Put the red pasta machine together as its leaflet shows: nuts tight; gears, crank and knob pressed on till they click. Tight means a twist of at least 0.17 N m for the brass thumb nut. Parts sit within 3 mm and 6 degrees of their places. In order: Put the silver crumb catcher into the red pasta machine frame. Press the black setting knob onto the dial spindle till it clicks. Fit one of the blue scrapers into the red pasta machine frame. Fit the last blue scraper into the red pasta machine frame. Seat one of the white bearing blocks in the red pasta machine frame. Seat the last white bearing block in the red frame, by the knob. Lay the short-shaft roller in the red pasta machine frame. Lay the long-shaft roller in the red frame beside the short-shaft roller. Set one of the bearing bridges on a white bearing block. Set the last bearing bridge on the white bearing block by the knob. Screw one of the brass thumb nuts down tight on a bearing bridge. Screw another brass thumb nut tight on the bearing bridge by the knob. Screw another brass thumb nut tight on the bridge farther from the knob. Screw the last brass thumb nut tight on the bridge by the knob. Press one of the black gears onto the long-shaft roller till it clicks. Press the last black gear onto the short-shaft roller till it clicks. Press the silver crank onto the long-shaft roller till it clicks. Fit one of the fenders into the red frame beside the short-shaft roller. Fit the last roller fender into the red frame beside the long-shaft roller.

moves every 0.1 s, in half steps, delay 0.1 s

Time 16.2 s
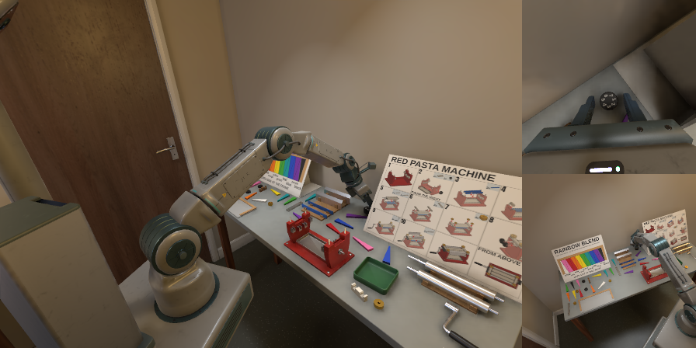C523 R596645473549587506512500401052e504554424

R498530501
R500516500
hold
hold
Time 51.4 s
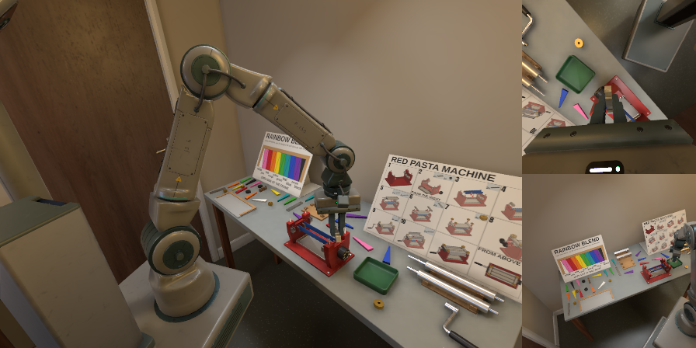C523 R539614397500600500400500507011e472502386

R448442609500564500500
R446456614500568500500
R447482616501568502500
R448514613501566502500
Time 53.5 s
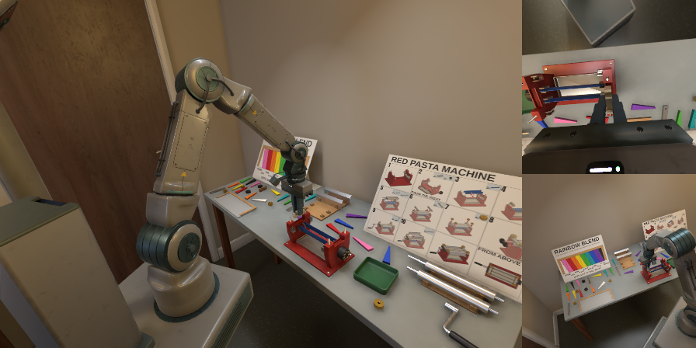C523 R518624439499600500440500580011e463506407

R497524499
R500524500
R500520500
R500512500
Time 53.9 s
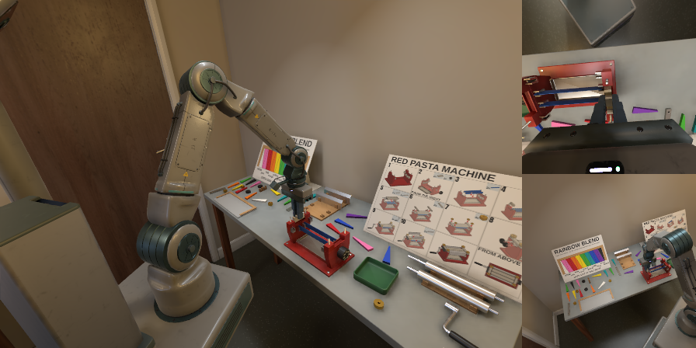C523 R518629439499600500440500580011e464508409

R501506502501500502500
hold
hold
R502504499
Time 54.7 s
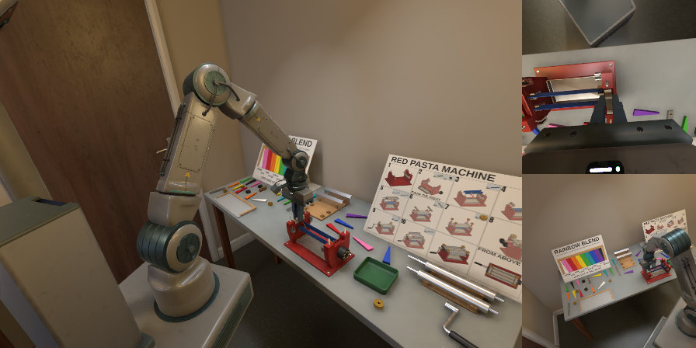C523 R518631439499600500440499580011e466509410

R501504502500500500511
hold
hold
hold
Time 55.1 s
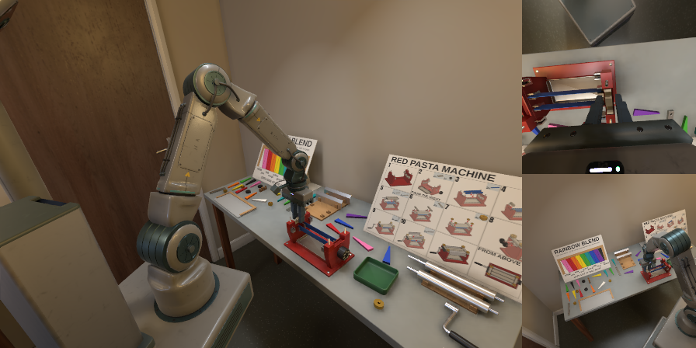C523 R518632439499600500440499580022e466509410

hold
hold
R500484500
R501470497
R507460486500504500500
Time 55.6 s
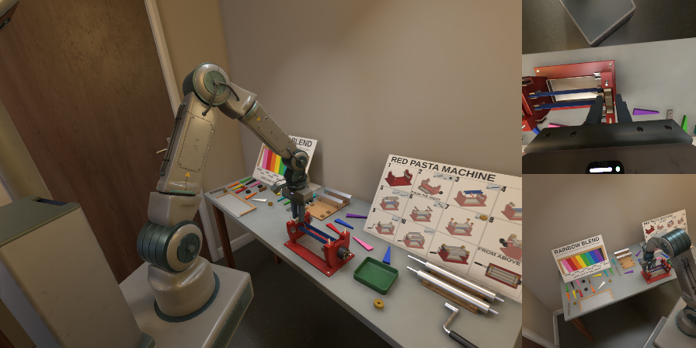C523 R518630439499600500440499580022e466509410

R519462469500510500500
R541462436500520500500
R558464404500528500500
R570474382500534500500e520494468
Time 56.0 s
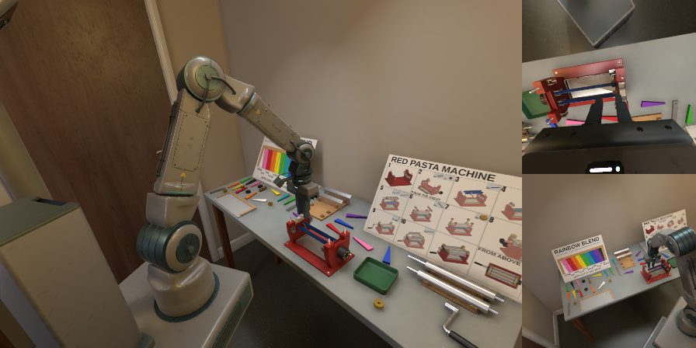C523 R524622430499600500448499586022e464505404

R574486376500538500500
R574498376498538501500
R575504374498538501500
R575508374499538498500
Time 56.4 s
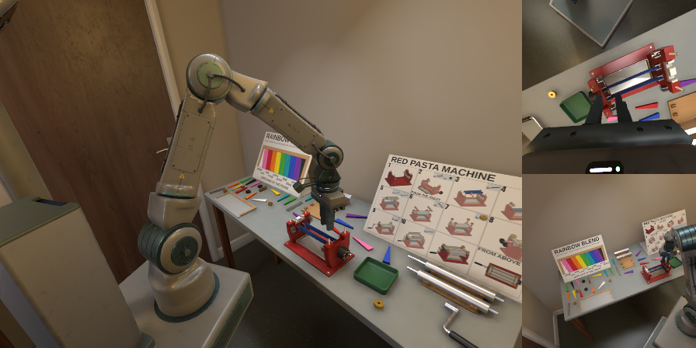C523 R539620405499600500472499596022e470505398

R573512374499538498504
R573516374499538498500
R575520374499536498500
R574522376499536498500
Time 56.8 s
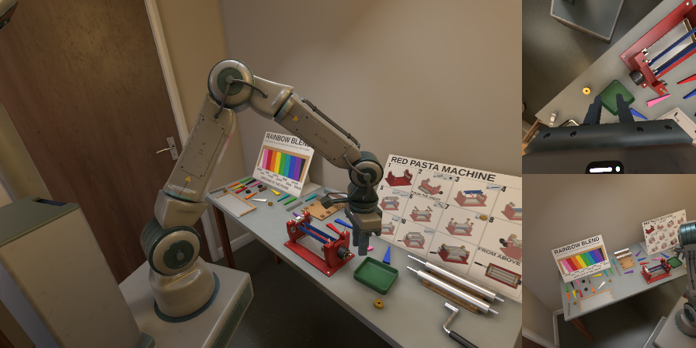C523 R554622379499600500499500600026e484510394

R574526376500536500500
R573532379500538500500
R572538377499538498500
R570546381499536498500
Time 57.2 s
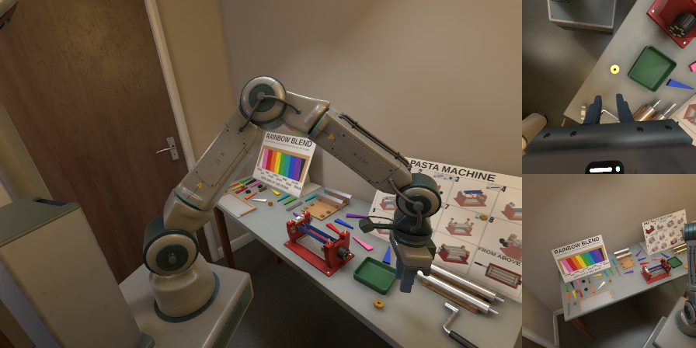C523 R570628354499600501525500597026e501521386

R567552389499532498500
R554558413499526498500
R537556438499518498500
R519540469499510498500
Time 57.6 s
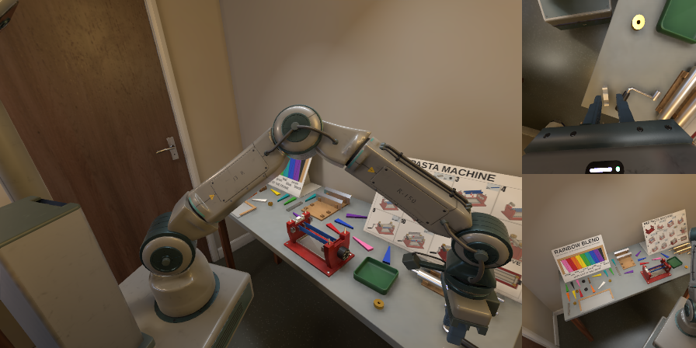C523 R582639334499600501545500589026e516536374

R509518491
hold
R501500502
hold
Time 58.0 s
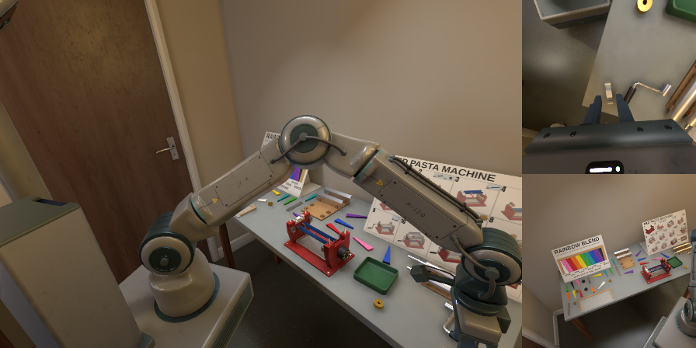C523 R584643331500600500547500588026e519541371

hold
R498498501
hold
R499500498
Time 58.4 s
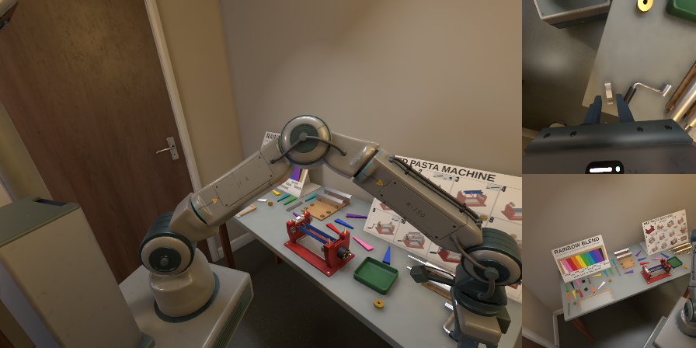C523 R584643331500600500547500588026e519541372

R500508500500498500500
R500518500500496500500
R498530501e510518506
R498536501500496500500e512522506
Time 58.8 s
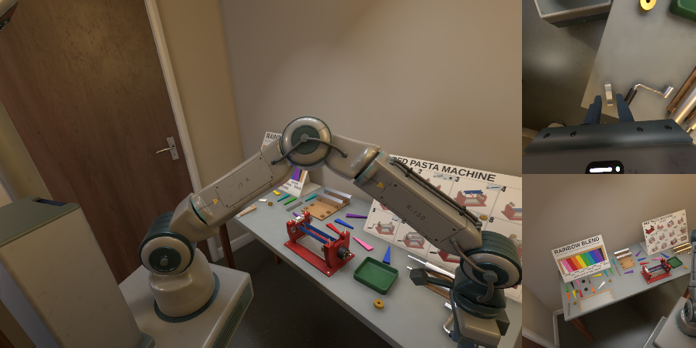C523 R584645331500600500546500589026e520542371

R500532500e510518502
R500520500e505510497
R500510500e502504499
Re500502500
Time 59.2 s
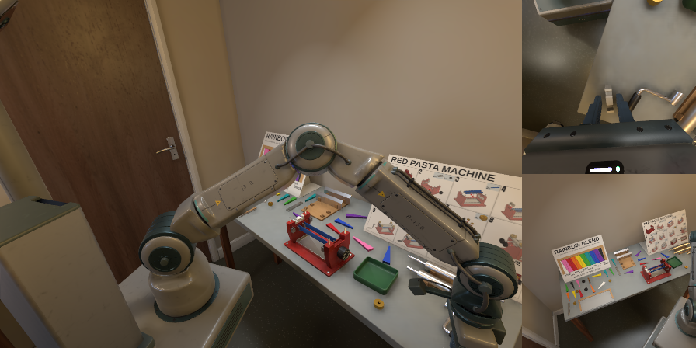C523 R584651331500600500544500590026e522545372

hold
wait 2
R500500500500500500474
hold
hold
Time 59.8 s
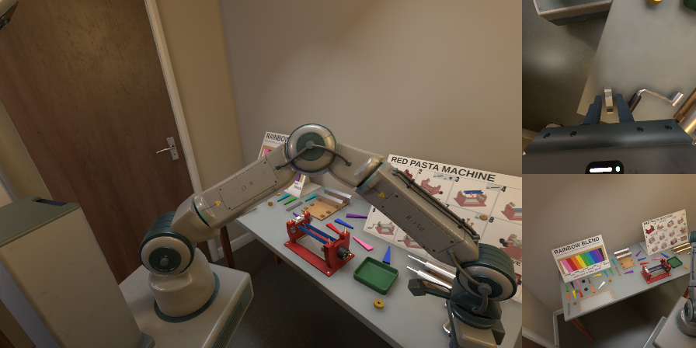C523 R584651331500600500544500590026e522546372

hold
R500492500
R500476500
R497462504
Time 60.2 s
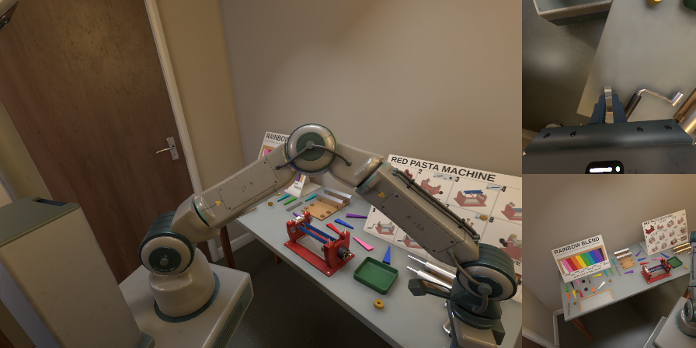C523 R584651331500600500544500590011e522545372

R494456510500496500500
R486440527500488500500
R475416550500478500500
R461398572498470501500
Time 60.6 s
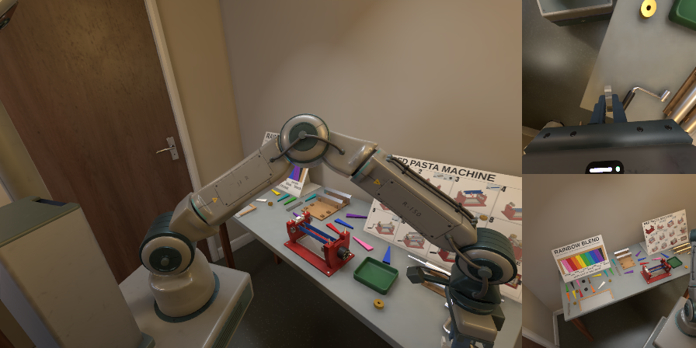C523 R583642334500600500541499591011e518539374

R453398587498464501500
R449406597501460502500
R444414602501456502500
R442420605501454502500
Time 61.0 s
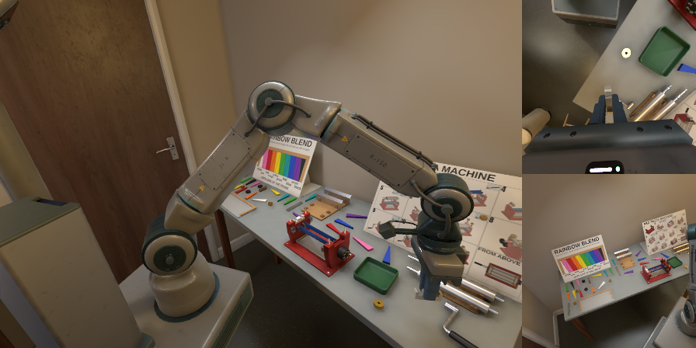C523 R574622350501600500518500598011e503522382

R440428611501452502500
R440438615501452502500
R438450620499450503500
R434470622498448501500
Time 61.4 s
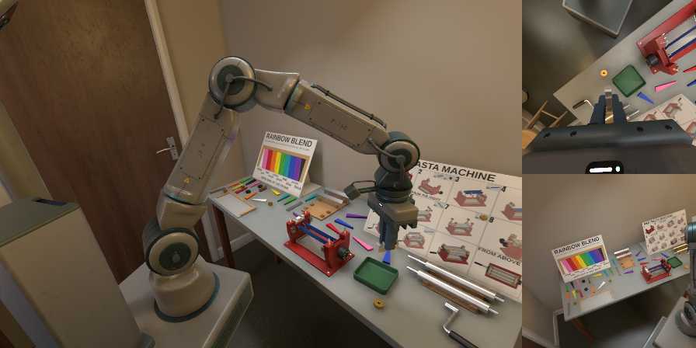C523 R562607372501600500485500599011e484509387

R434496622500448500500
R441534610501454502500
R454574590501462502500
R470594563501474502500
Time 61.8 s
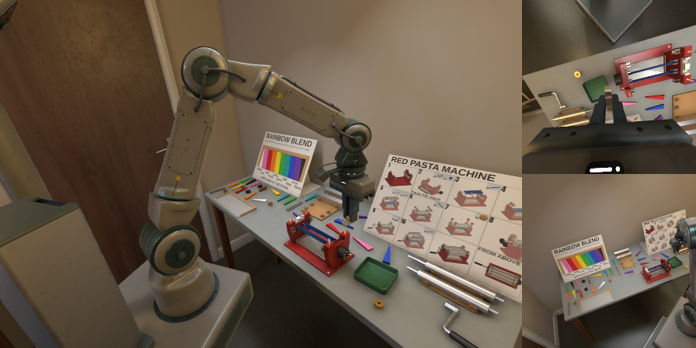C523 R548606396500600500452500588011e472503390

R481588534502484499500e525524535
R491562513
R497530504
R500508500
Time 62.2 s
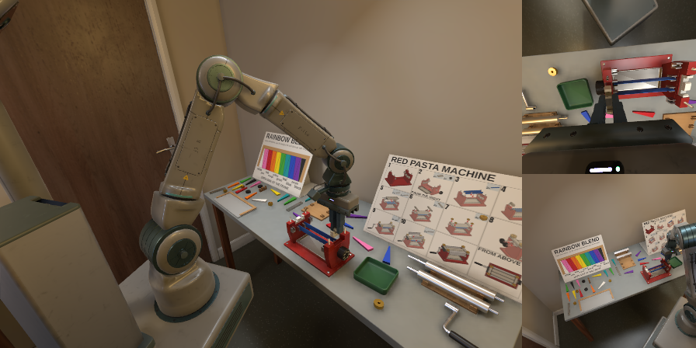C523 R543623405500600500440500580011e476507396

R500500500500500500500
hold
hold
hold
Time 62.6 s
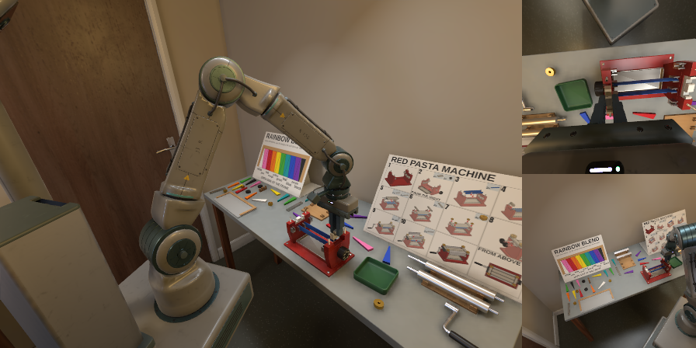C523 R543624405500600500440500580011e477508397

hold
R502502499
R503508501498500501500
R503514501
R501520502498498501500
R500524500
